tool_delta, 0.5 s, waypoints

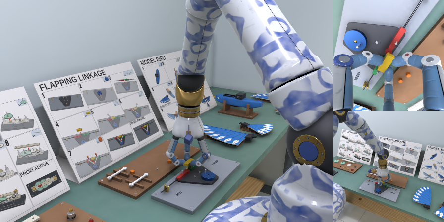R 61 444 858, -1 100 1, -83 -1 55, 17, tips 0 -19 132, 13 8 132, -12 8 132. Base. Camera 485, 0 32 95, 100 -1 0

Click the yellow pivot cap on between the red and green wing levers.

R502499506501500500485t500503499i499497499m500499499 B500500500
